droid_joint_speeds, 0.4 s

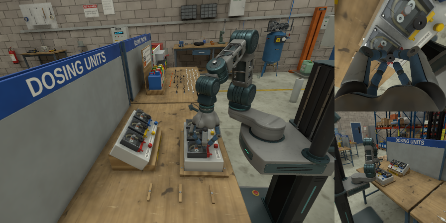R joints 51 -100 6 117 0 57 -123, 377 112 137, -1 0 -100, -99 15 1, 29, tips 0 -24 158, 24 0 157, 0 24 158, -24 0 157. Torso joints 578. Base. Camera 473 723 612, 9 -88 -46, -100 -8 -5

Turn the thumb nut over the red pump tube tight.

[0.10, -0.10, 0.05, -0.04, 0.01, -0.02, -1.69, 0.82, 0.000, 0.000, 0.000, 0.000, 0.000, 0.000, 0.000, 0.000, 0.000, 0.000, 0.000, 0.000, -0.001, 0.000, 0.000, 0.000]
